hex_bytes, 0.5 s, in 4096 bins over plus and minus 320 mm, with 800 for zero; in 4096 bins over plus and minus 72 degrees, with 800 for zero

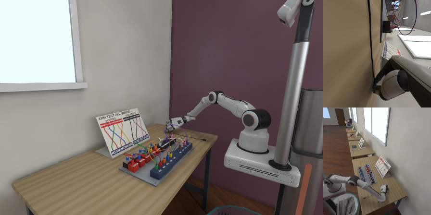R 58 519 1472, -74 56 36, -50 -11 -86, 0, tips 18 54 176, 22 82 180, 9 62 97, -14 57 86, -30 57 78. Base. Camera 533, 0 19 98, 100 -2 0

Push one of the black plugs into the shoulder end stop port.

750815789800800800FFF8038217F08077D77EA8018087D77FE8117E37F880C7E4800800800
